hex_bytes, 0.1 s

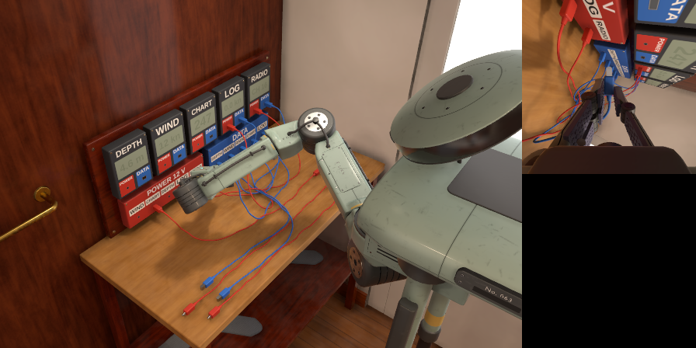R -139 884 1165, 16 39 91, -9 -91 40, 14. Base. Camera 1832, 0 61 80, 100 0 0

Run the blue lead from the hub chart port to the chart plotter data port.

7FA87A8B670672D891FFC800800800
